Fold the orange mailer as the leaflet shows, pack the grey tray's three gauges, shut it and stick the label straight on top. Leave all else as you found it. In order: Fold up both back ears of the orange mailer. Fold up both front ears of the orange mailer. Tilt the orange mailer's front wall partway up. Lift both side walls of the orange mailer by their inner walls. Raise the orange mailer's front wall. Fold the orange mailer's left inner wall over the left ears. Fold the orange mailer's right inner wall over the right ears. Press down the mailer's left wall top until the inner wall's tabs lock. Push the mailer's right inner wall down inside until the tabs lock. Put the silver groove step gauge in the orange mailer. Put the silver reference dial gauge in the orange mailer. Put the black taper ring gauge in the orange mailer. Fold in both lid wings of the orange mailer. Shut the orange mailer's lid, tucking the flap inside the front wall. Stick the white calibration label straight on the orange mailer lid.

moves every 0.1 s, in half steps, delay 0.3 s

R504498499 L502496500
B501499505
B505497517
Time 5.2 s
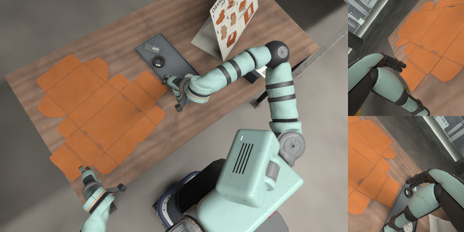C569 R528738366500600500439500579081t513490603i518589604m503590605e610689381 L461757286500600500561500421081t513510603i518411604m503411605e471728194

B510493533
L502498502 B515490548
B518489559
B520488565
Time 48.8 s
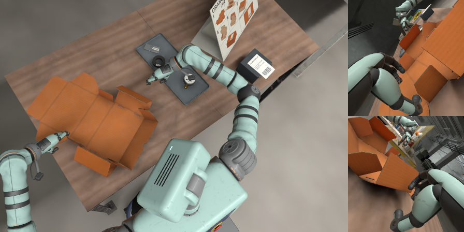C569 R513769389468594486413466464030t513510591i513568591m505537562e607745369 L426769323522594527441534427040t515495599i513423601m504462578e418757228

Lm500486499
hold
Lm500498500
hold
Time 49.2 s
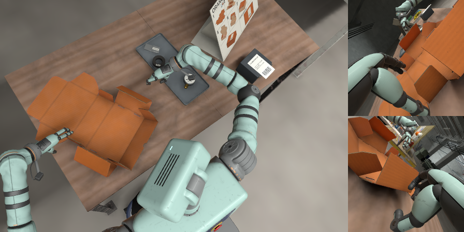C569 R513769389468594486413466464030t513510591i513568591m505537562e607745369 L426769323522594527441534427081t513510603i517411604m503414606e418757228

Ri500500501
Rt501498505i500504507m500501508
Rt503491511i502512512m499506524
Rt500484512i503515512m498529539
Rt498483508i504515506m499546534
Rt498488502i504509501m499543519
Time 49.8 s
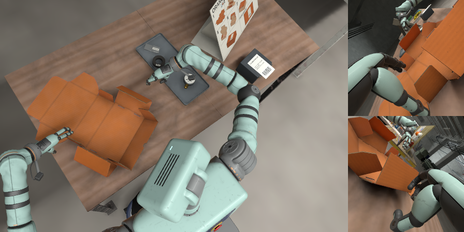C569 R513769389468594486413466464032t514509593i513571596m505536567e607745369 L426769323522594527441534427081t513510603i518411604m503410605e418757228

Rm500529505
Rm500514500
hold
Rt500499500
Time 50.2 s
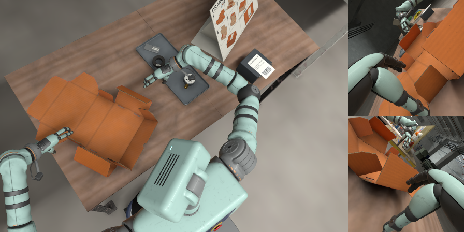C569 R513769389468594486413466464081t513491604i517589604m504580606e607745369 L426769323522594527441534427081t513510603i518411604m503410605e418757228

hold
hold
R510494488504486499500t500510501i500495501m500495500 L493486477493486505500t500496501i500505501m500505500
R520490481510470497500t500512501i500489501m500490500 L485476454487474508500t500491502i500509502m500503500
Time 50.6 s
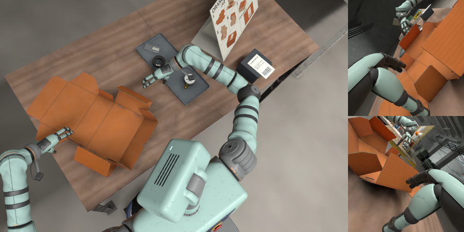C569 R513769389468594486413466464081t513490603i518590604m504589605e607745369 L426769323522594527441534427081t513510603i518411604m503410605e418757228

R521488477512466496500t500512501i500488501m500489500 L482474444485470508500t500496501i500504501m500501500
R521490477509466495500t500511500i500488500m500488500 L483476450485470508500t500499500m500502500
R521490479509464495500t500505500i500490500m500489500 L483484478485476508500
R521490479510464497500t500505500i500495500m500495500 L482492513485486508500
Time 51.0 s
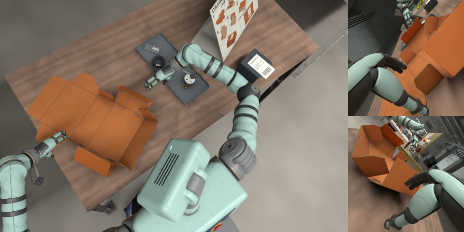C569 R515768387472595487419469450071t513499605i518581605m504583605e607744369 L423766316515596523449527418077t513505605i518417606m503414605e416753222

R521492479509466495500t500501500i500501500 L481504555487496506500
R521492477509466495500t500510500i500496500m500499500 L484514587489502506500
R519494461512470496500t500502500i500498500m500498500 L484518601491504505500
R514494443514476498500t500506500i500496500m500497500 L484518603491506505500
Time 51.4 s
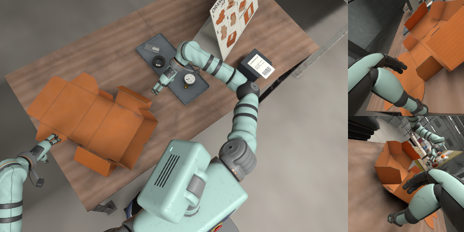C569 R520767382478597487434476429053t513506605i518571605m504572605e605742371 L419764314506599514461515409078t513506604i518416605m504415605e414744217

R511498420516484500500t500498500i500501500m500498500 L486518601491506507500
R506502400520492501500i500501500 L488520601493506507500
R505506390520494501500i500501500 L492528598495504505500
R501508391518494501500 L497540593495504505500
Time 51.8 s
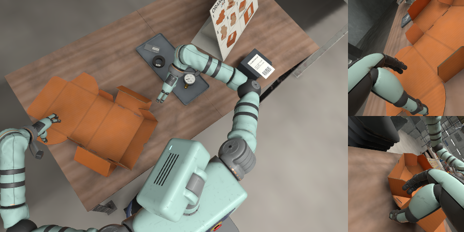C569 R523766373483598493450486415046t513511605i518569605m504570605e606739371 L414769336504600505458506410078t513506604i518416605m504415605e413745241

R487512395513496504500 L504554586
R474518399507498509500 L509558576
R462524402503498510500 L508538545
R456526405501500510500 L506512513
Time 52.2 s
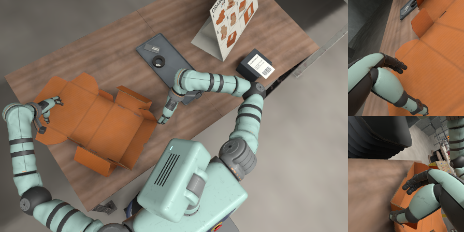C569 R523769350482598508454499411048t513509605i518570605m504570606e610740369 L412777357501600499455500411078t513506604i518416605m504415605e420744266

R454526403500500512500
R452526404500500512500e429570484
R452526404502500512500e422572477
R457524411502500512500e427564472
